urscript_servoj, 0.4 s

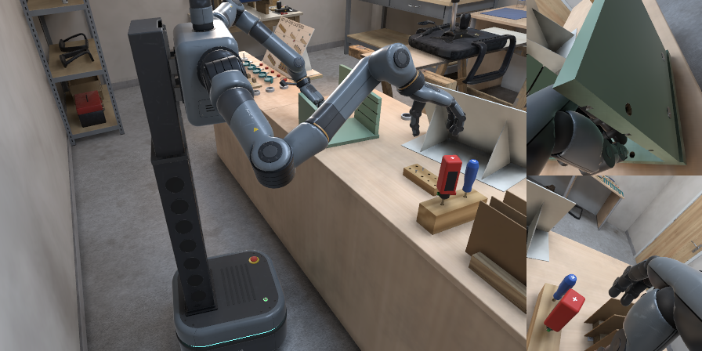R joints 8 65 6 121 45 -82 41, 559 -422 338, 12 -3 -99, 96 -26 13, 67, tips 17 5 124, 27 88 125, 6 88 124, -16 89 121. L joints 64 87 -97 107 126 -22 -57, 489 323 61, 0 0 -100, -55 84 0, 0, tips 17 -39 123, 24 -53 125, 6 -51 124, -13 -42 57. Torso joints 684. Base. Camera -34 -1237 814, 15 83 -54, 97 -22 -6
servoj([0.1447, 1.1390, 0.1123, 2.1056, 0.7848, -1.4226, 0.7197]) # right
rq_move(78) # right
set_thumb([0.017, 0.005, 0.124]) # right
set_index([0.027, 0.088, 0.125]) # right
set_middle([0.006, 0.088, 0.124]) # right
set_ring([-0.016, 0.089, 0.121]) # right
servoj([1.1107, 1.5227, -1.6982, 1.8622, 2.1995, -0.3831, -0.9924]) # left
rq_move(255) # left
set_thumb([0.017, -0.039, 0.123]) # left
set_index([0.024, -0.053, 0.125]) # left
set_middle([0.006, -0.051, 0.124]) # left
set_ring([-0.013, -0.042, 0.057]) # left
set_torso([0.684])
set_base([0.000, 0.000, 0.0000])

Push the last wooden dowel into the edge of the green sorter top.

servoj([0.1447, 1.1386, 0.1113, 2.1050, 0.7841, -1.4218, 0.7197]) # right
servoj([1.1211, 1.5051, -1.7235, 1.8453, 2.2229, -0.3682, -1.0175]) # left
rq_move(253) # left
set_thumb([0.018, -0.045, 0.122]) # left
set_index([0.024, -0.049, 0.123]) # left
set_middle([0.006, -0.049, 0.123]) # left
set_ring([-0.013, -0.041, 0.058]) # left
set_base([0.000, 0.000, -0.0002])
